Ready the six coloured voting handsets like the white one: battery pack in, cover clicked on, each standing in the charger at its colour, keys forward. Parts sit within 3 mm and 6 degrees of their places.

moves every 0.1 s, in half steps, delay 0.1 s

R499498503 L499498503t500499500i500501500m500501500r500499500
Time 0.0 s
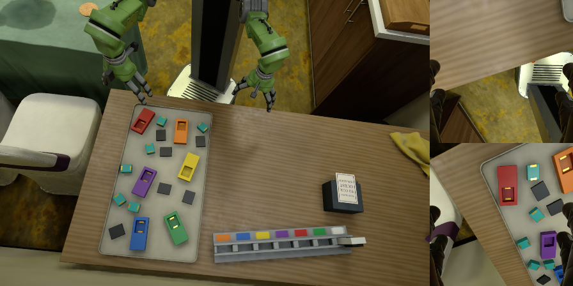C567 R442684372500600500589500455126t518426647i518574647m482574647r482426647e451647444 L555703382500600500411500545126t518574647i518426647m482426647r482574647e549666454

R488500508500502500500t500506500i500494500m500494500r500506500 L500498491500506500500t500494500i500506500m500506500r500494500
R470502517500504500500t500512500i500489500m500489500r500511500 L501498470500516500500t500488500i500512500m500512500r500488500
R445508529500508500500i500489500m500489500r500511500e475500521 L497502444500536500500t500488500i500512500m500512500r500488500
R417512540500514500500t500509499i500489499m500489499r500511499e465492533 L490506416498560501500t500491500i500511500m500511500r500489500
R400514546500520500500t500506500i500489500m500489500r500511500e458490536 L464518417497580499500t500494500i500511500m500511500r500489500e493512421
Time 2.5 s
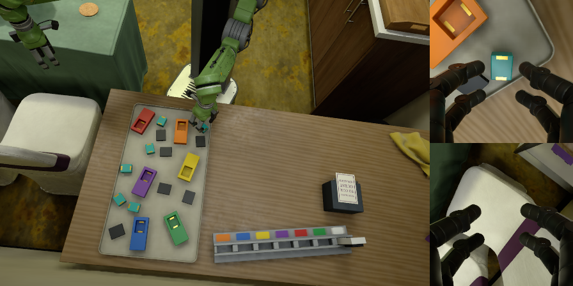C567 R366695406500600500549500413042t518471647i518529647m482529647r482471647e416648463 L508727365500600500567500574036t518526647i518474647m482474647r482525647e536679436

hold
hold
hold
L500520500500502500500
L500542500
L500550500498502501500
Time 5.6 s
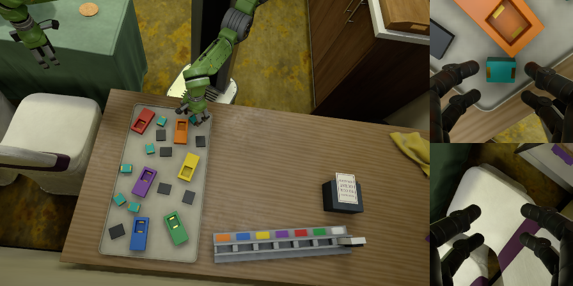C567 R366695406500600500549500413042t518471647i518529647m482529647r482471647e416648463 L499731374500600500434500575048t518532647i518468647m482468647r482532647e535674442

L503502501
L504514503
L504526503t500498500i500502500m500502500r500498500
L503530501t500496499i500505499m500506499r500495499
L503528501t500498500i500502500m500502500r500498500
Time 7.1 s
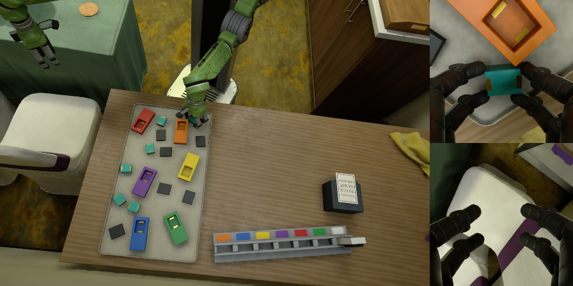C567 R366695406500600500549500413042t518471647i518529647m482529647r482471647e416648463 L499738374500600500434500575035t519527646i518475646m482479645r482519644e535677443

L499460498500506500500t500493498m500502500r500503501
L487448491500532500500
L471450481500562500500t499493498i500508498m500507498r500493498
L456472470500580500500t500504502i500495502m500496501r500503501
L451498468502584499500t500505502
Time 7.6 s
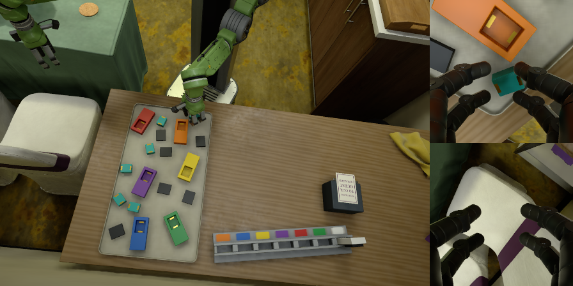C567 R366695407500600500549500413042t518471647i518529647m482529647r482471647e416648463 L495728371500600500460500592020t518519644i518483644m482482644r482519645e531673437

L457512472500566500500m500493502
L473510482498538501500
hold
hold
hold
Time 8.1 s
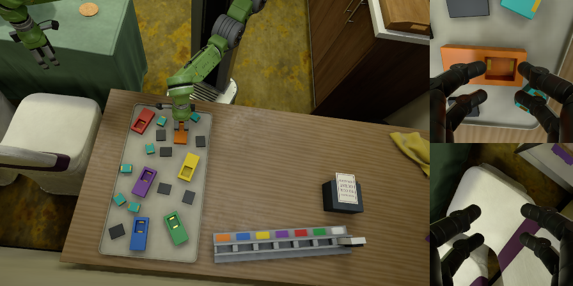C567 R366695406500600500549500413042t518471647i518529647m482529647r482471647e417648463 L487730366501600500499500600033t519524646i518476646m482476646r482524646e527673432

hold
hold
L488498503500486500500t500503500i500497500m500497500r500503500
L474496506500468500500i500496500m500496500r500504500
L462492509500446500500t500503500
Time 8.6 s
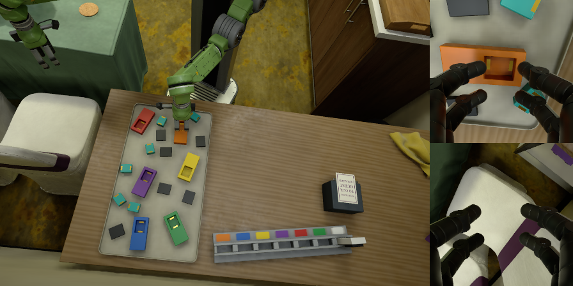C567 R366695406500600500549500413042t518471647i518529647m482529647r482471647e416648463 L486730366500600500492500600035t519526646i518475646m482475646r482525646e526672432

L455492513500428500500
L452496512498418501500
L452500512499412503500
L452504512501414502500
L454506511501420502500
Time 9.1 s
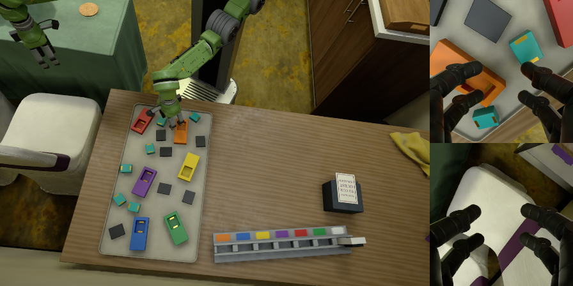C567 R366695407500600500549500413042t518471647i518529647m482529647r482471647e417648463 L473729369500600500429500571040t519528646i518472646m482472646r482528646e519666430

L461508510500438500500
L470508508498458501500e481496494
L485504505498478501500e489502496
Le496502497
hold
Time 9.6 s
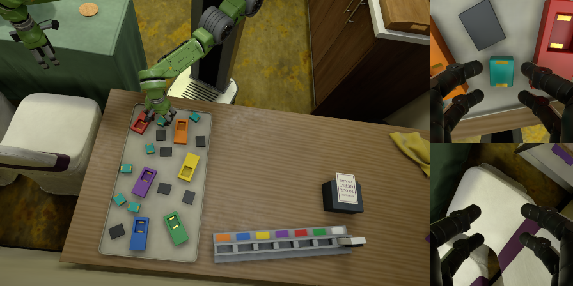C567 R366695406500600500549500413042t518471647i518529647m482529647r482471647e417648463 L465731370501600500407501536040t519528646i518472646m482472646r482528646e515664429

hold
L503498501
hold
L503506501
L505520502501498502500
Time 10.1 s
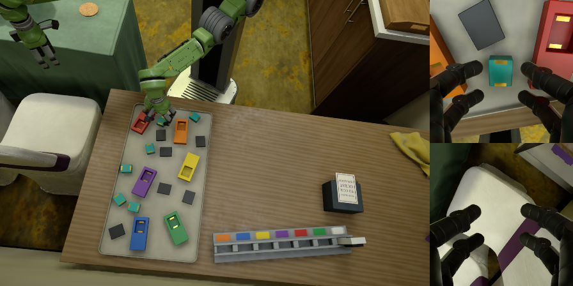C567 R366695406500600500549500413042t518471647i518529647m482529647r482471647e416648463 L465732370500600500407500536040t519528646i518472646m482472646r482528646e515665429

L506530504t500499500i500502500m500502500r500498500
L505530502t500495499i500507499m500507499r500493499
L503522501t500495500i500504500m500504500r500495500
L503514501i500504500m500504500r500496500
Lt500500501i500501500m500501500r500499500
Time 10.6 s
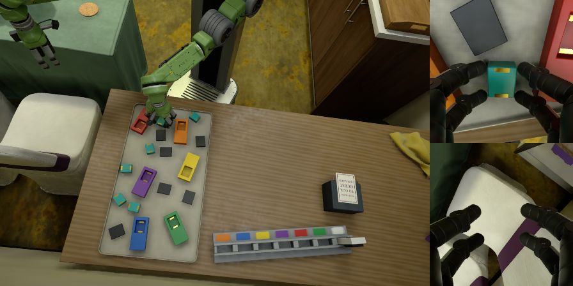C567 R366695406500600500549500413042t518471647i518529647m482529647r482471647e417648463 L465738370500600500406500535031t519524646i518476646m482476646r482524646e516667429

Lt500497499i500506499m500506499r500494499
L504500503t500494498i500511497m500510497r500489497
Lt500492497i500512496m500512496r500488496
hold
Li500510497
hold
L501488502m500510497
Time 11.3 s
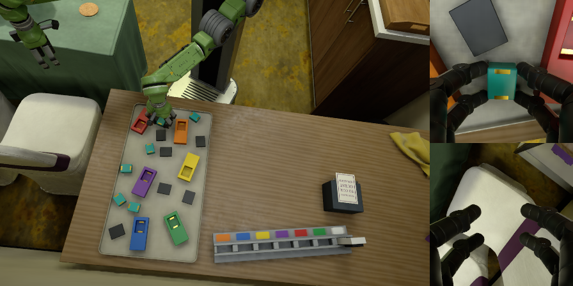C567 R366695406500600500549500413042t518471647i518529647m482529647r482471647e417648463 L465739371500600500406499535028t519522646i518479646m482478646r482522646e516667429

L501472502
L488454497500502500500
L463442492500504500500
L437454484499506498500
L417486480499508498500
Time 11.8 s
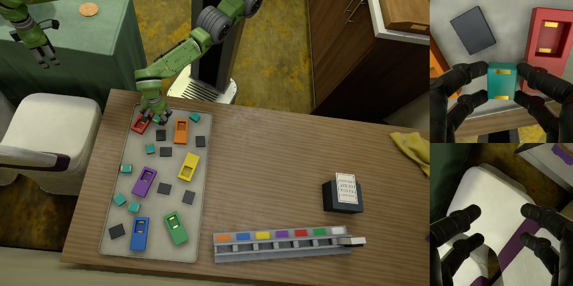C567 R366695407500600500549500413042t518471647i518529647m482529647r482471647e417648463 L458728369500600500407500538028t519522646i518479646m482478646r482522646e510660426

L417508480500508500500
L438512486498506501500
L465508492
L490502498499502503500
hold
